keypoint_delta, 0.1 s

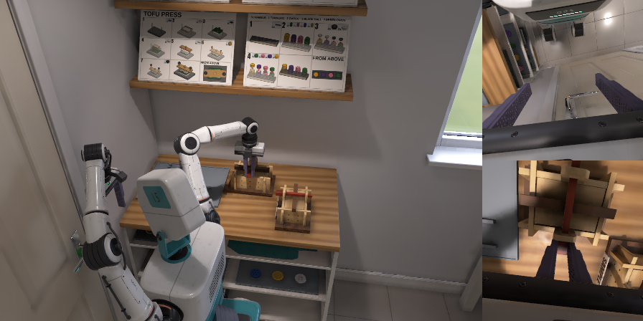R 23 1118 1475, 0 100 0, 98 0 -18, 19. L -450 927 991, 0 100 0, -24 0 -97, 128. Base. Camera 1242, -1 58 82, 100 1 0

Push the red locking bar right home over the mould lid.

R501500502519500498482500504 L500500500
